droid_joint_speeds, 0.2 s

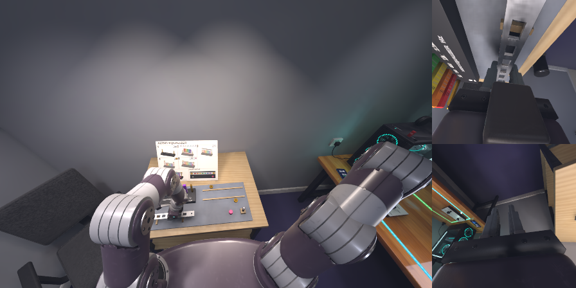R joints 60 24 27 130 0 -22 -45, 221 -466 213, 18 -31 -93, 28 92 -26, 22. L joints -10 35 74 62 -61 28 -21, 359 229 55, -2 42 -91, -100 0 2, 30. Torso joints 901. Base. Camera 24 -9 931, 72 -6 -70, -9 -100 0

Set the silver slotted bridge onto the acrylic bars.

[-0.01, 0.00, 0.00, 0.00, 0.01, 0.00, 0.00, 0.77, 0.05, -0.36, -0.44, 0.46, 0.41, 0.15, -0.54, 1.00, 0.000, 0.000, 0.000, 0.00]
